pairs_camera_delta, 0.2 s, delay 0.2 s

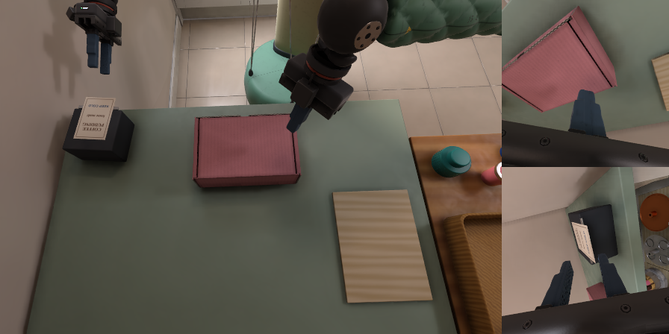R -369 -246 633, -4 100 3, 4 -2 100, 36. L 86 -84 515, -24 56 80, 72 65 -24, 0. Base. Camera 624, -2 -32 -95

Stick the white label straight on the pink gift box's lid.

R: position x=-3 y=+59 z=+3 | L: position x=+0 y=+1 z=+0 rotation rx=+0.0 ry=-0.1 rz=+0.0 grip=+1 | base forward=+0 left=+0 turn_left=+0.0
